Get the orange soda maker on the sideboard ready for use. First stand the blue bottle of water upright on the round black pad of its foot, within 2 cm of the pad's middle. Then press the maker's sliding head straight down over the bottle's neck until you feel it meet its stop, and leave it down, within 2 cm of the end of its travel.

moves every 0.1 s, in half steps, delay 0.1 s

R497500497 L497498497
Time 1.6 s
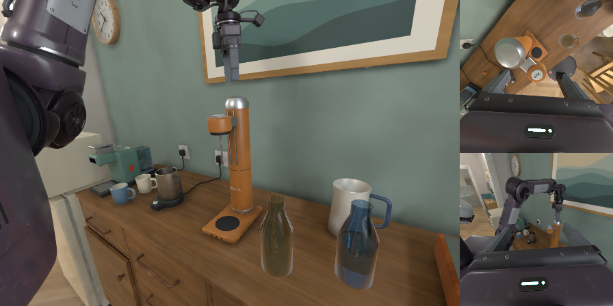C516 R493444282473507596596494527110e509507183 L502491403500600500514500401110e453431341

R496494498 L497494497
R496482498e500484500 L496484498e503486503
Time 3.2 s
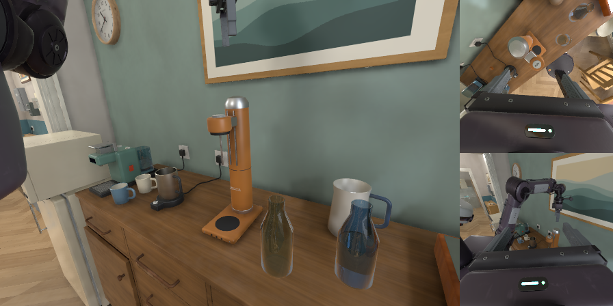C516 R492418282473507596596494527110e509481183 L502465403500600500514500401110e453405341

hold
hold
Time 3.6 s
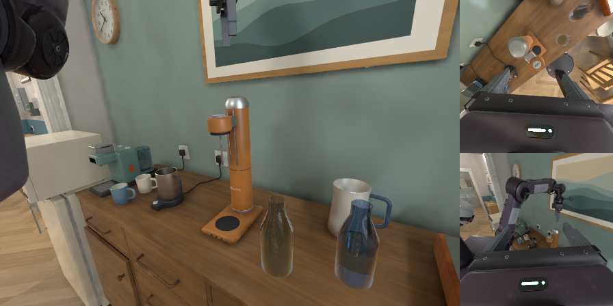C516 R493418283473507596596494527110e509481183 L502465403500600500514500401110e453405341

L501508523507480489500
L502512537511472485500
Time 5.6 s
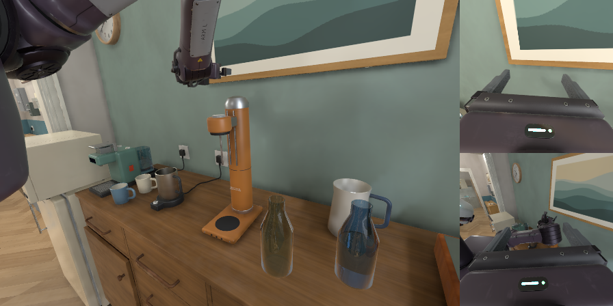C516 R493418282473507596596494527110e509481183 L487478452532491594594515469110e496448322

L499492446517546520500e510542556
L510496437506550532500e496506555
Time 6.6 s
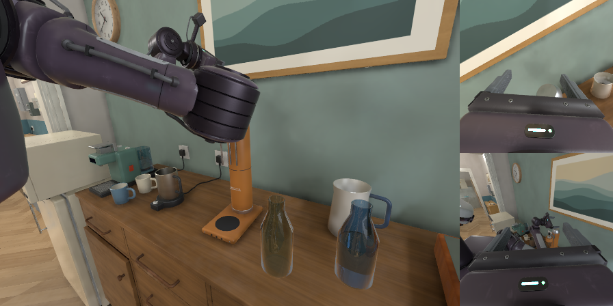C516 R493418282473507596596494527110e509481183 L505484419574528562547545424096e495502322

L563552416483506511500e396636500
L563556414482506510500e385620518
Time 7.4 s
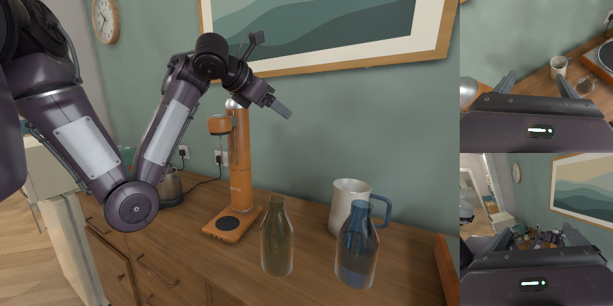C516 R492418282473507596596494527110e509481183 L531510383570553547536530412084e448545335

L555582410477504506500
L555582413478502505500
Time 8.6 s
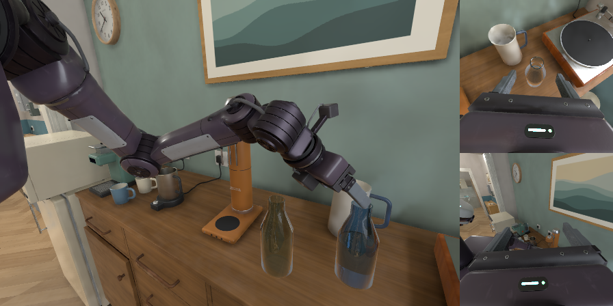C516 R493418282473507596596494527110e509481183 L556551342567571523532500405084e444532370

hold
hold
hold
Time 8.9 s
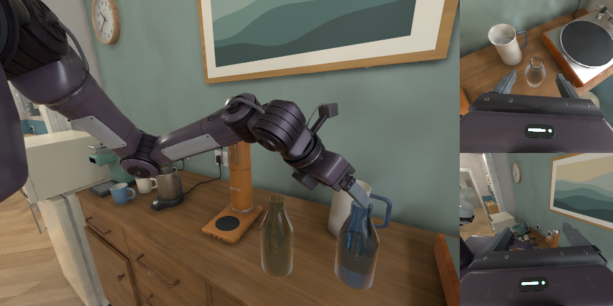C516 R493418282473507596596494527110e509481183 L556551342567571522532500405084e444532370

L497496500
hold
L497496500
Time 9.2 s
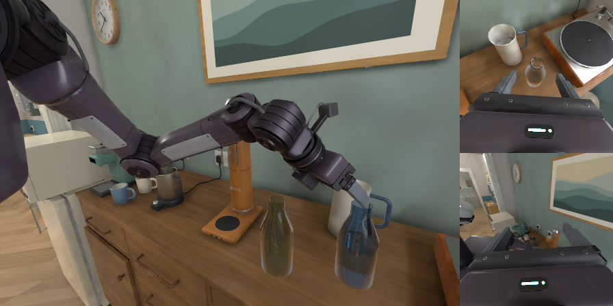C516 R493418282473507596596494527110e509481183 L556551342567571522532500405084e444532370

hold
hold
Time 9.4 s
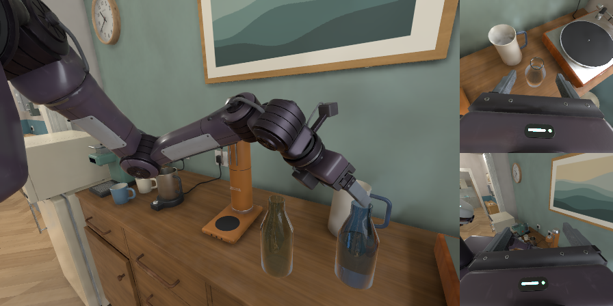C516 R493418282473507596596494527110e509481183 L556551342567571522532500405084e444533369

L501504502
L508510504500500500484
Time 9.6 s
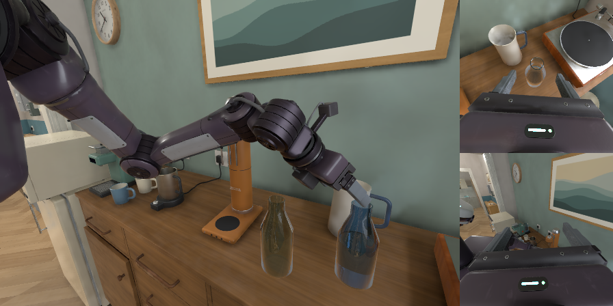C516 R493418282473507596596494527110e509481183 L556551342567571522532500405084e444533369

L518520506
L526532507500502500500
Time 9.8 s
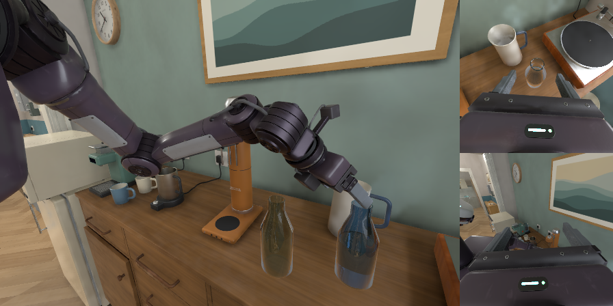C516 R492418282473507596596494527110e509481183 L557553343567571522532500405084e444532370

L533538512
L536540512
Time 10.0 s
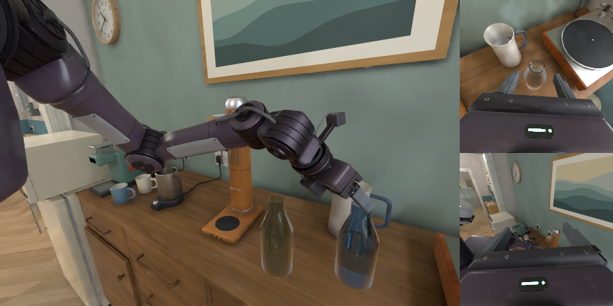C516 R493418282473507596596494527110e509481183 L561557344567571522531500405068e446530372

L536538512
L530532511
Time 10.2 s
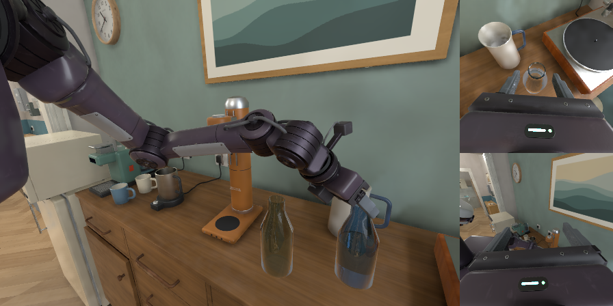C516 R493418282473507596596494527110e509481183 L565561345567571522531500405068e448528373

L521522506
L510512502500500500460
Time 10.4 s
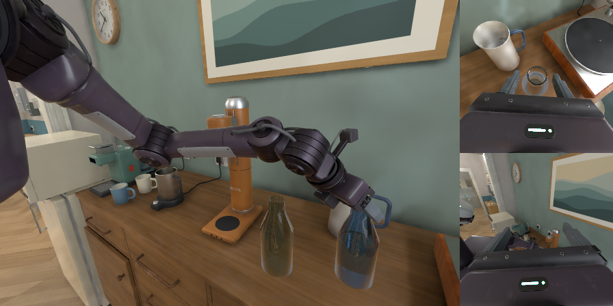C516 R493418282473507596596494527110e509481183 L569565346567571522531500405068e451527373

L503506500500500500460
L500502500499500498460
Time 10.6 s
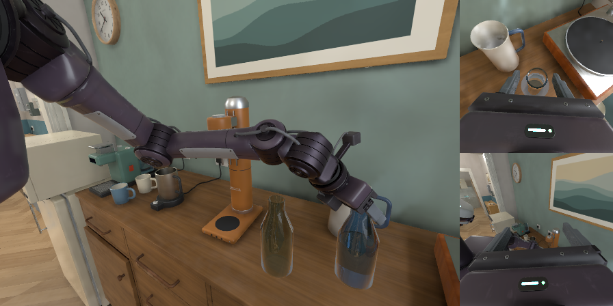C516 R493418282473507596596494527110e509481183 L570566347567571522531500405068e452527373

L500500500
hold
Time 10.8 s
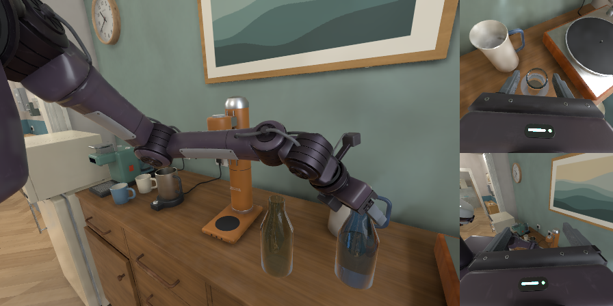C516 R492418282473507596596494527110e509481183 L570566347567571522531500405065e452527373

L497498500500500500462
hold
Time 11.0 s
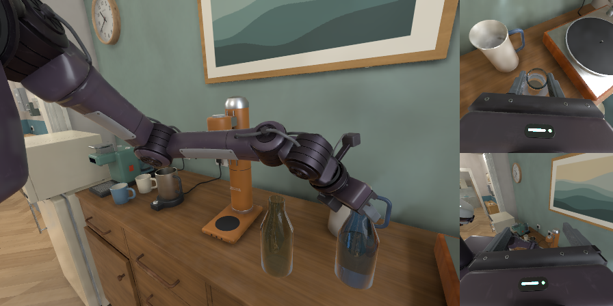C516 R493418282473507596596494527110e509481183 L570567347567571522531500405040e452527373

hold
hold
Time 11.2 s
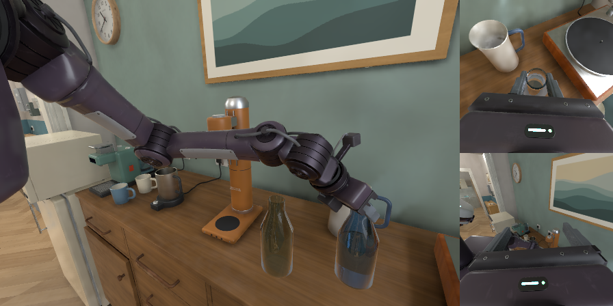C516 R493418282473507596596494527110e509481183 L570567347567571522531500405040e452527373

L497498500
hold
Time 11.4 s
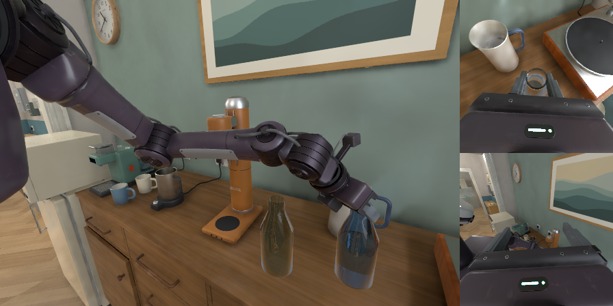C516 R493418282473507596596494527110e509481183 L570567347567571522531500405039e452527373

hold
L497488500
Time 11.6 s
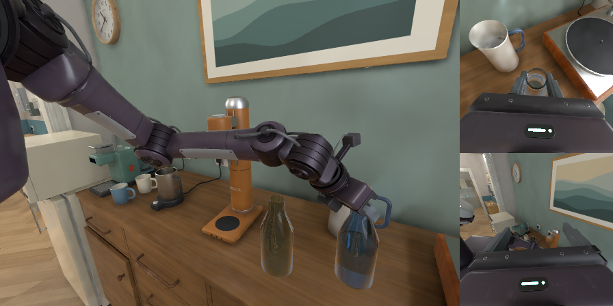C516 R493418282473507596596494527110e509481183 L570567347567571522531500405039e452527373

L496478501
L494464505500496500500
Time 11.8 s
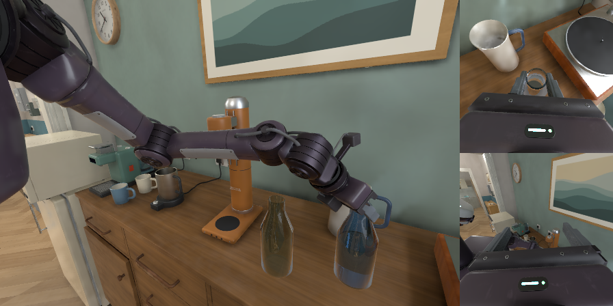C516 R493418282473507596596494527110e509481183 L570566347567571522531500405039e452527373

L488460510502492499500
L475460523500484497500
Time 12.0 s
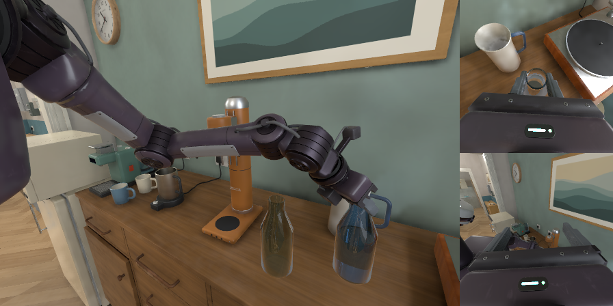C516 R493418283473507596596494527110e509481183 L570563348566571523533500406039e452527372

L464462541500476497500
L452462558502468499500
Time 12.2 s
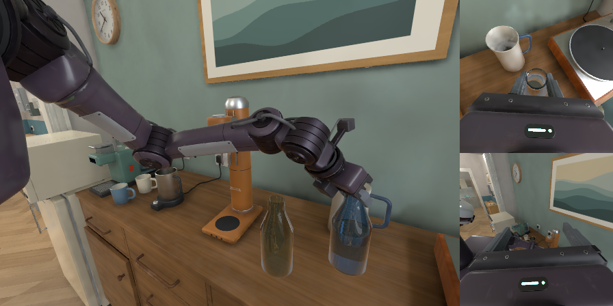C516 R493418282473507596596494527110e509481183 L567559351565571528540500408040e450528372

L442460571500466500500
L436462579499470498500
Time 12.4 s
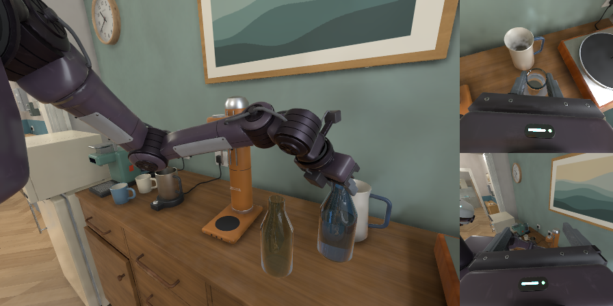C516 R493418282473507596596494527110e509481183 L561555358560571536551501414040e448529372

L433466582500476497500
L427472581502484499500
